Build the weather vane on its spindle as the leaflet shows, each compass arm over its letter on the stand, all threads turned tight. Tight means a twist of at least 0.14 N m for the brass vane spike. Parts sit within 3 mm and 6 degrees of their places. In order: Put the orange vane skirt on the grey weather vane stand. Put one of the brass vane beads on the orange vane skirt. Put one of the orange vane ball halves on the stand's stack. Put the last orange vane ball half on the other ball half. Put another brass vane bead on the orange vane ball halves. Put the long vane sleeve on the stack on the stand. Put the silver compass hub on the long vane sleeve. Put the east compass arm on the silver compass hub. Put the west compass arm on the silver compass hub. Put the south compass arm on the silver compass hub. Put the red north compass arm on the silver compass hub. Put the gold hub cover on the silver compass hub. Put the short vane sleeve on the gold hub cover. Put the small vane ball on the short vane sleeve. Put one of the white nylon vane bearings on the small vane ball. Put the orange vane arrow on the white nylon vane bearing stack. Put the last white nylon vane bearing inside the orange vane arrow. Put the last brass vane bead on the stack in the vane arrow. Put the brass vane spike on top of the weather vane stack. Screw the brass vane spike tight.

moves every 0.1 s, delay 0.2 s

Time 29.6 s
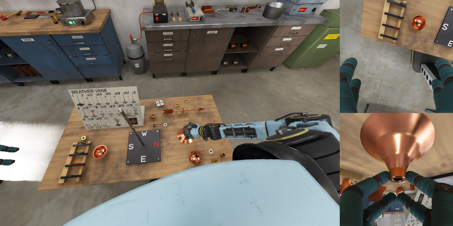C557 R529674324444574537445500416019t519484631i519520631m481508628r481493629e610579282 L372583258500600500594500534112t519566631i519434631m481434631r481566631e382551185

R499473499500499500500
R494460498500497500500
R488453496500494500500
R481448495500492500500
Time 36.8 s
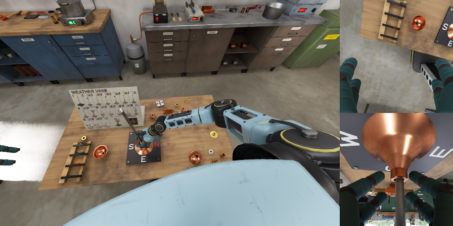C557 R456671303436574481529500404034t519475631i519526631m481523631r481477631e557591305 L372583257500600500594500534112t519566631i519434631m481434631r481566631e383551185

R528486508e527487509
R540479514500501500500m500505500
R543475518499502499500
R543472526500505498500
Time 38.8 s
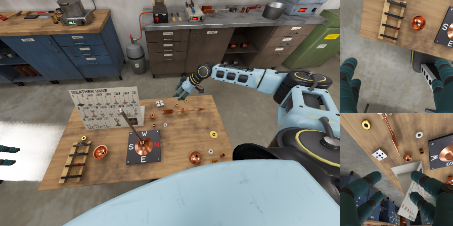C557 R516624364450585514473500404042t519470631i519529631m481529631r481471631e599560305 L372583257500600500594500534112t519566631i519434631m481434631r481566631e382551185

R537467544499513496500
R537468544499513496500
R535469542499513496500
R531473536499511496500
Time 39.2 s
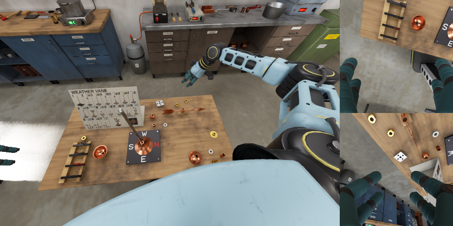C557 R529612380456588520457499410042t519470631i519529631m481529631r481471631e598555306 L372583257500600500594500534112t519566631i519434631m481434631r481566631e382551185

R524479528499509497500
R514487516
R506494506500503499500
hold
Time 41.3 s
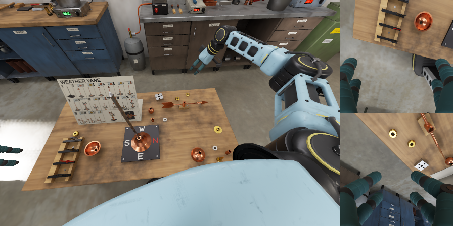C557 R541604394463590524445500417042t519470631i519529631m481529631r481471631e593552310 L372585257500600500594500534112t519566631i519434631m481434631r481566631e383552184

R501527499e499528500 L501527499e500527501
R501524499e499525500 L500524499e499524501
R501523499e499524500 L500523499e500523501
R500520499e499521501 L501520499e499521501
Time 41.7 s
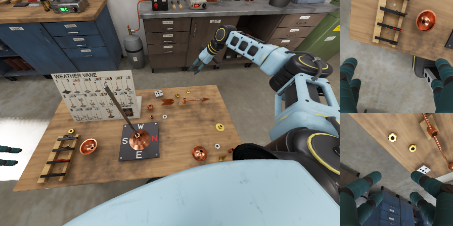C557 R541604394463590524445500417042t519470631i519529631m481529631r481471631e593552310 L372585257500600500594500534112t519566631i519434631m481434631r481566631e383551184

R500522499e499523501 L501522499e499523501
R500525499e499526501 L501525499e499525501
R501527499e499528500 L500527499e500527501
R501524499e499525500 L500524499e499524501
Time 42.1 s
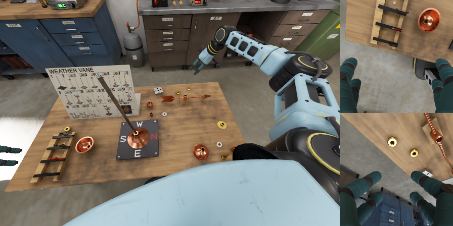C557 R541604394463590524445500417042t519470631i519529631m481529631r481471631e593552310 L372585257500600500594500534112t519566631i519434631m481434631r481566631e383551184

R500522499e499523500 L500522499e500523501
R500519499e499521501 L501520499e499520501
R500518499e499522501 L501518499e499522502
R501515499e500520501 L501515500e499520503
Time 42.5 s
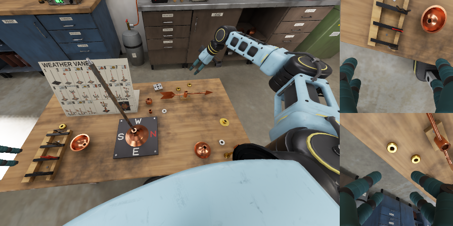C557 R541604394463590524445500417042t519470631i519529631m481529631r481471631e593552310 L372585257500600500594500534112t519566631i519434631m481434631r481566631e383552184

R501510499e499514500 L500510500e498513503
Le499505503
hold
hold
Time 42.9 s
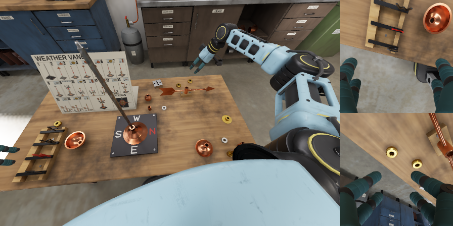C557 R541602393463590524445500417042t519470631i519529631m481529631r481471631e593551310 L372583257500600500594500534112t519566631i519434631m481434631r481566631e382551185

R499511503
R498523508501500500500
R497535513 L501500499
R497539515
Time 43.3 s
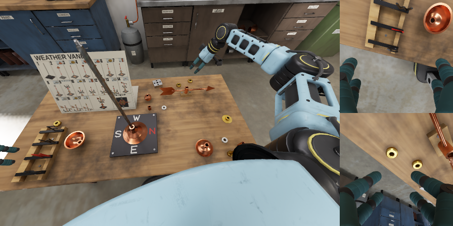C557 R540604394463590524445500417042t519470631i519529631m481529631r481471631e591552311 L372583257500600500594500534112t519566631i519434631m481434631r481566631e382551185

R498536513
R498528509
R499516505
hold
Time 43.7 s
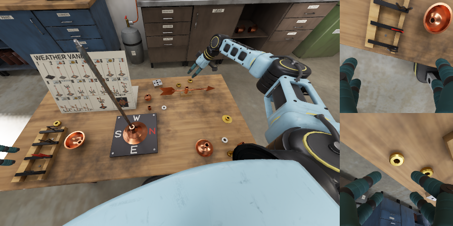C557 R539617399463590524445500416042t519470631i519529631m481529631r481471631e584558314 L372583257500600500594500534112t519566631i519434631m481434631r481566631e382551185

hold
R501500499
R501500499500499500500
hold
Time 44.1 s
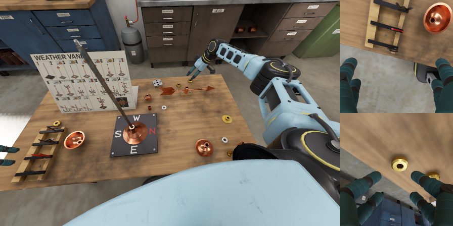C557 R539620400463590524445500416042t519470631i519529631m481529631r481471631e583559315 L372583257500600500594500534112t519566631i519434631m481434631r481566631e382551185

hold
hold
R497505499504500507500t500501500i500499500m500499500r500501500
R494510499509500513500t500504499i500493499m500494499r500506499
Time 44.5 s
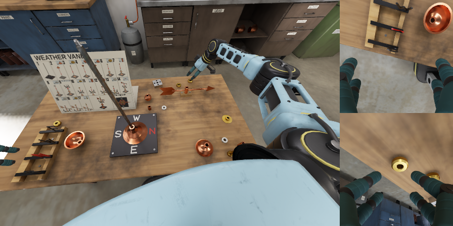C557 R539620400463590524446500416042t519470631i519529631m481529631r481471631e582559315 L372583257500600500594500534112t519566631i519434631m481434631r481566631e382551185

R493515499511500517500t500501500i500499500m500500501r500500501
R494516499511500517500m500500501r500500501
R495516500508501512500
R497515500505501507500m500501500r500499500
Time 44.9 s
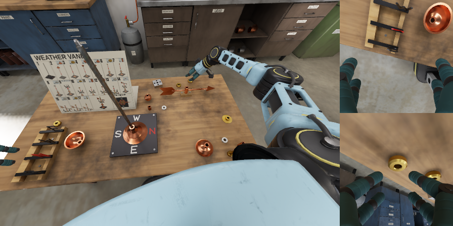C557 R536624400451581532446500416037t519472631i519526631m481527631r481473631e587562312 L372583257500600500594500534112t519566631i519434631m481434631r481566631e382551185

R498510500
hold
hold
hold
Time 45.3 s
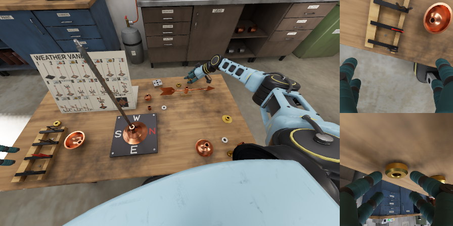C557 R535628401444574537445500416040t519472631i519528631m481529631r481471631e588567310 L372583257500600500594500534112t519566631i519434631m481434631r481566631e382551185

hold
R500501500
R500502500
R500503499
R500502499e498498502
R500502499
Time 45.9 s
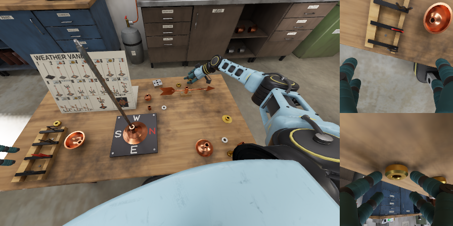C557 R535629401444574537445500416040t519472631i519528631m481529631r481471631e587568310 L372583257500600500594500534112t519566631i519434631m481434631r481566631e382551185

R501503499i500501500
R500500499
hold
hold
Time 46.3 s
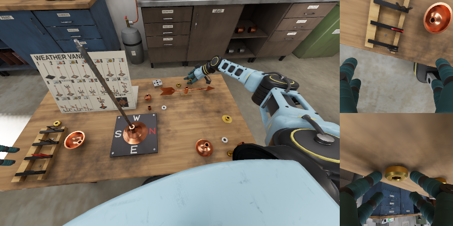C557 R535629401444574537445500416040t519471631i519528631m481529631r481471631e587567311 L372583257500600500594500534112t519566631i519434631m481434631r481566631e382551185

Ri500502500
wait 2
Rt500501500i500501500m500499500r500501500
R501500499t500512500i500489500m500488500r500512500
R502500499500500501500
Rt500512500i500488500m500488500r500512500
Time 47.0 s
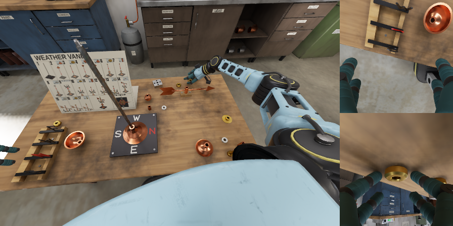C557 R535629401444574537445500416041t519471631i519528631m481529631r481471631e587567310 L372583257500600500594500534112t519566631i519434631m481434631r481566631e382551185

R501500499t500499500i500499500m500494500r500506500
Rt500503499i500496499m500498499r500502499
Rt500506498i500491497m500495498r500505498
Rt500509498i500489497m500493497r500507497
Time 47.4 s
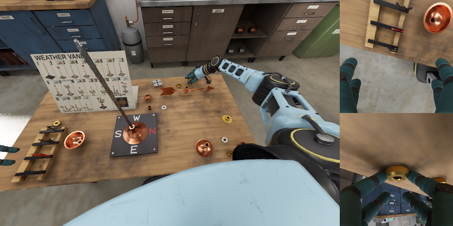C557 R535629401444574537445500416027t518479632i519523632m481517631r481483631e588567310 L372583257500600500594500534112t519566631i519434631m481434631r481566631e382551185

Rt500508497
Rt500508497i500489496m500495498r500505498
R500498499i500489497
R500486499
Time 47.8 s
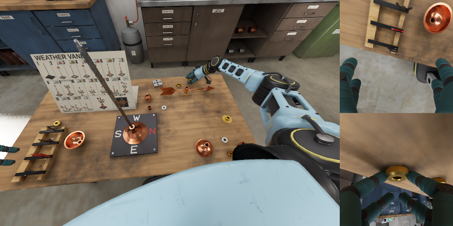C557 R535629401444574537445500416026t518480631i519523631m481511629r481490629e588567310 L372583257500600500594500534112t519566631i519434631m481434631r481566631e382551185

R498472497500499500500t500507498i500490497m500501500r500499500
R492460489500498500500t500504499i500493498m500504501r500496501
R485456480500496500500
R478453472500494500500i500492498
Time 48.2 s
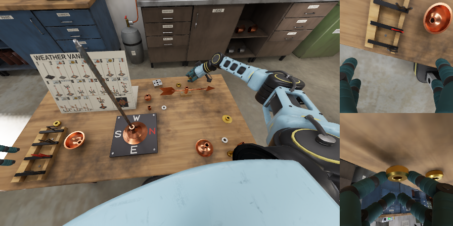C557 R535624400444574536446500416026t518480631i519523631m481509628r481491628e589565310 L372583257500600500594500534112t519566631i519434631m481434631r481566631e382551185

R473453466500493500500t500505499i500490498m500500501r500500501
R471453463500492500500t500506499i500489497m500498500r500501500
R470453462500492500500t500507498i500488497r500503499
R470452463499491501500t500508498m500497499r500503499e507483497
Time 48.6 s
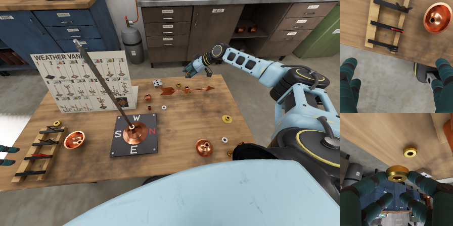C557 R527608390442574533451501413027t518480631i519523631m481512629r481488629e597559307 L372583257500600500594500534112t519566631i519434631m481434631r481566631e382551185

R470452463499491501500
R470452463499491501500
R470453462500492500500
R470453462500492500500
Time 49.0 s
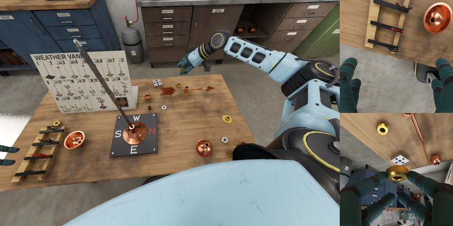C557 R516591377439574527460500408026t518480631i519523631m481510629r481491628e600553305 L372583257500600500594500534112t519566631i519434631m481434631r481566631e382551185

R470452462500492500500
R470452462499491500500
R470452462499491501500
R470452462499492501500e486484510
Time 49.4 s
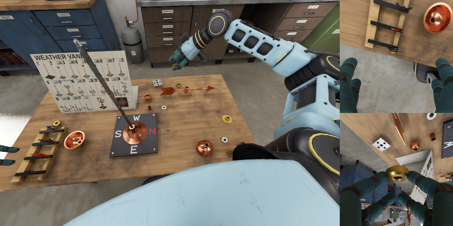C557 R505574364437574522468501405026t518480631i519523632m481509628r481491628e600549305 L372583257500600500594500534112t519566631i519434631m481434631r481566631e382551185

R470452462500492501500e483482511
R470453462500492500500e480481512
R470453463500492500500e477480512
R470453463500492500500
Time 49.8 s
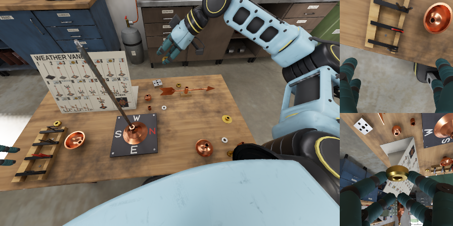C557 R494558351435574515477500403026t518480631i519523632m481509628r481491628e595544309 L372583257500600500594500534112t519566631i519434631m481434631r481566631e382551185

R471453463500492501500
R471453462500492501500
R471453463500492501500
R471453462500492500500
